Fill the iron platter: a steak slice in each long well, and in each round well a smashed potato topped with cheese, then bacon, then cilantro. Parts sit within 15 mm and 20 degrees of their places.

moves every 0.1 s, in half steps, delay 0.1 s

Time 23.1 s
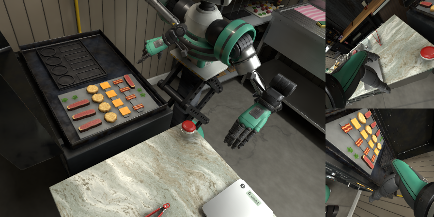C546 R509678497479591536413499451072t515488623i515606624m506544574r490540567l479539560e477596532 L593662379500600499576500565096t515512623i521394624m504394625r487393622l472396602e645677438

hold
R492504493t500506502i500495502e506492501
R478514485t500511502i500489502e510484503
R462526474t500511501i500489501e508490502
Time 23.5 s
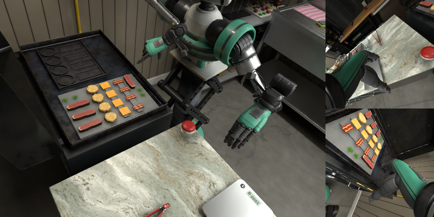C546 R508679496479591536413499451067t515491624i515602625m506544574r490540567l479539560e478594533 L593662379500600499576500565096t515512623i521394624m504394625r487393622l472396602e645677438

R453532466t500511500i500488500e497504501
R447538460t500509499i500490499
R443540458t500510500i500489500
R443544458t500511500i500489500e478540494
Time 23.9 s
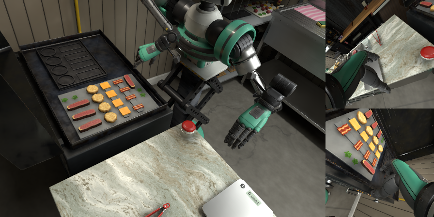C546 R498685489479591537413500451045t515506624i515586625m506544574r490540567l479539560e476597532 L593662379500600499576500565096t515512623i521394624m504394625r487393622l472396602e645677437

R447546463t500510500i500495500
R457546471t500503500i500495500
R469544478t500502500
R485534487t500498500i500499500
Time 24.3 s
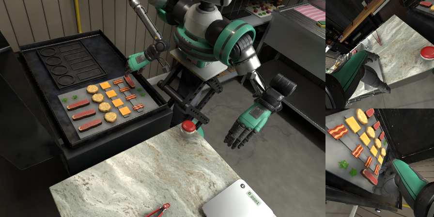C546 R488695482479591537413500450031t515515625i515577625m506544574r490540567l479539560e473604530 L593662379500600499576500565096t515512623i521394624m504394625r487393622l472396602e645677437

Rt500510499i500490499m500500499r500500498l500500499
R500502500t500502500i499500500m501500500r500500499l500499500
Rt500508499i500494499m500500499l500500499
Rt500498500i500504500m500500501r500500501l500500501
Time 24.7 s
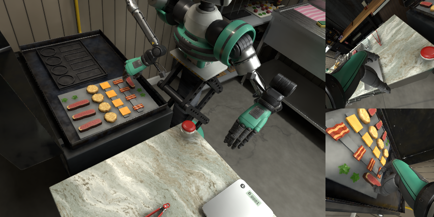C546 R487698481479591536413499450024t515519624i515573625m507544574r490540565l479539559e473605529 L593662379500600499576500565096t515512623i521394624m504394625r487393622l472396602e645677437

hold
hold
R500500500t500498500
hold
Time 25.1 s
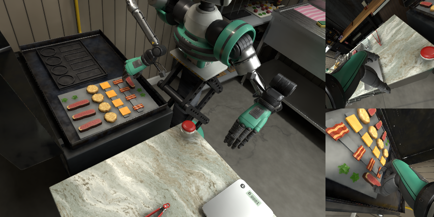C546 R487698481479591536413499450027t515518624i515576625m506544575r490540566l479539560e473605529 L593662379500600499576500565096t515512623i521394624m504394625r487393622l472396602e645677437

hold
R500514500
R500528500
R500536500501500498500
R502532501
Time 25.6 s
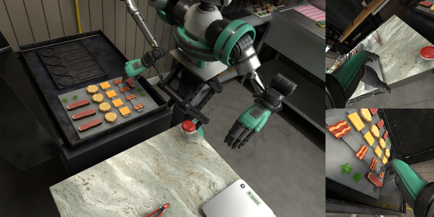C546 R487702481479591537413500450027t515517624i515576625m506544575r490540566l479539560e473608527 L593662379500600499576500565096t515512623i521394624m504394625r487393622l472396602e645677437

R501522503
R499514502i500503501
R497510501i500505501e496512500
Re494510503
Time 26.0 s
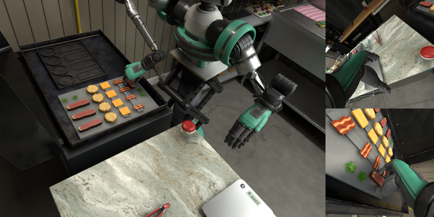C546 R487705481479591537413500450026t514517624i515572625m506544575r490540566l479539560e472610526 L593662379500600499576501565096t515512623i521394624m504394625r487393622l472396602e645677437

Ri500507501
hold
Ri500508501
Ri500509501
Ri500510501
Rt501500501
Ri501511501
R496500500t501505500i500499501
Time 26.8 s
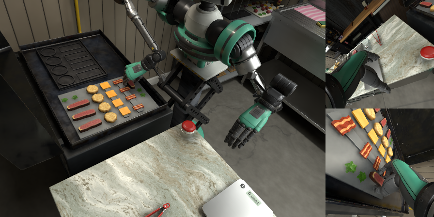C546 R488705482479591537413500450025t514518625i515573625m506544575r490540566l479539560e472611527 L593662379500600499576501565096t515512623i521394624m504394625r487393622l472396602e645677437

R496488500t501506500i500497501
R496484500i500496500
R498486499t500505500i500493500
Rt500505500i500493500
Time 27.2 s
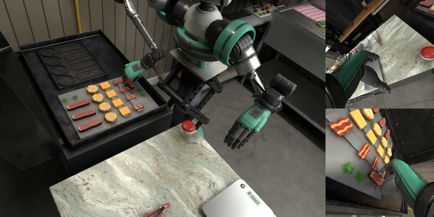C546 R487703481479591537413500451017t515524625i515568626m506544575r490540566l479539560e472610528 L593662379500600499576500565096t515512623i521394624m504394625r487393622l472396602e645677437

Rt500505500i500494500
Rt500503499i500496499m500500499
Rt500506498i501493497m500500497r500500497l500500498
Ri501493498l501500497
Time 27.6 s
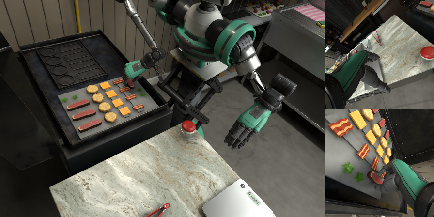C546 R487703481479591537413500450015t515525624i515565626m506544573r490540566l478539559e472610528 L593662379500600499576500565096t515512623i521394624m504394625r487393622l472396602e645677437

R499496502t500508499i501493499m500500497r500500497
R494474506m500500497r500500497l501500497
R483454513500496500500m500500497r500500497
R464454528500482500500
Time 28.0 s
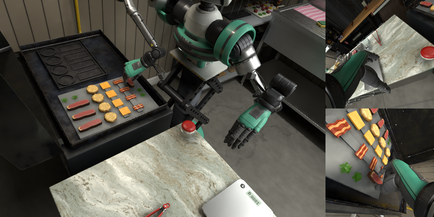C546 R486698482479591537414500450014t515526625i515565626m507544569r490540562l479539556e471607532 L593662379500600500576500565096t515512623i521394624m504394625r487393622l472396602e645677437

R448470542500468500500i501493498m500500497r500501498l500501498e479464594
R439486550500462500500e472482613
R436494551500460500500t500504499i500495499r500501499l500501499e466514632
R435500553500460500500r500501499e465542655
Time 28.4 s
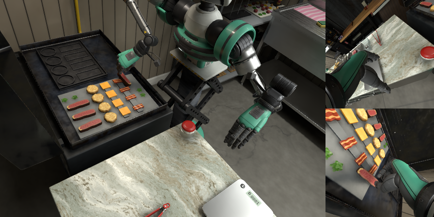C546 R474694491471591531428500431003t515533624i516558624m507544567r490541560l479540554e465604553 L593662379500600500576500565096t515512623i521394624m504394625r487393622l472396602e645677437

R447500544500466500500t500501501i500500501m500500508r500500506l500499506e478548635
R472500525t500501501i500499501
Rt500502501
Rt500504500i500497500
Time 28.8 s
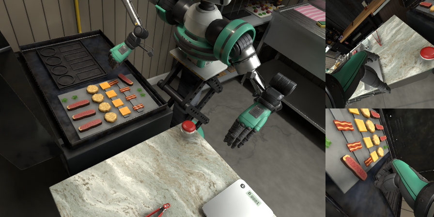C546 R467694497467591526439501420001t515534624i516557625m507544574r490540565l479539559e462610571 L593662379500600499576500565096t515512623i521394624m504394625r487393622l472396602e645677438

Rt499505500i500496500
Rt500505500
Rt500505500i501496500
Rt500496500i499506500
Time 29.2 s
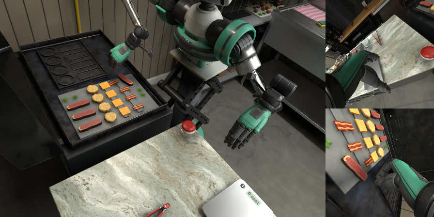C546 R467694496467591526439501421000t515540625i516553626m507544574r490541566l478539560e462610571 L593662379500600500576500565096t515512623i521394624m504394625r487393622l472396602e645677438

Rt500489500i499512500
Rt500484500i499517500
Rt500482500i499518500
hold
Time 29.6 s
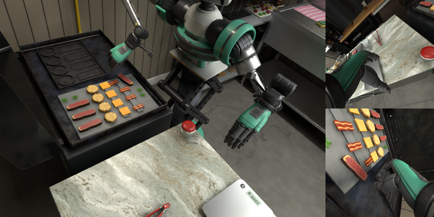C546 R467694496467591526439501421018t515524625i515570626m507544574r490541566l478539560e462610571 L593662379500600499576500565096t515512623i521394624m504394625r487393622l472396602e645677438

hold
hold
hold
hold
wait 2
